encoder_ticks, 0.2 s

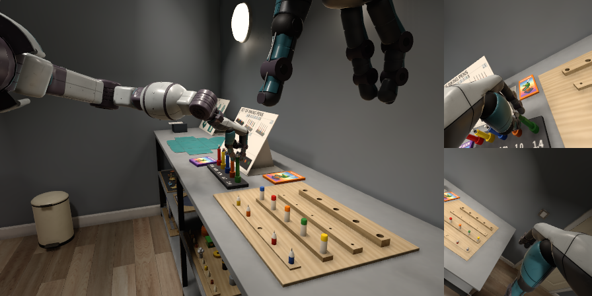R joints 42 108 -4 130 88 -61 43, 546 -408 406, 0 0 -100, 100 0 0, 119, tips 21 -14 152, 30 130 154, 6 130 155. L joints 91 60 -77 110 37 -68 68, 772 316 124, 10 4 -99, -98 -19 -10, 0, tips 11 -43 153, 33 -66 156, 9 -56 87. Torso joints 462. Base. Camera 323 -657 415, 36 90 -23, 93 -37 -2
2530,3281,2008,3529,3052,1358,2542,119,21,-14,152,30,130,154,6,130,155,3087,2734,1175,3295,2465,1270,2823,0,11,-43,153,33,-66,156,9,-56,87,462,0,0,2048

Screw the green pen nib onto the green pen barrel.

2529,3281,2008,3529,3052,1358,2542,119,21,-14,152,30,130,154,6,130,155,3087,2734,1175,3294,2465,1270,2823,7,22,-39,153,24,-73,154,9,-56,87,462,0,0,2048
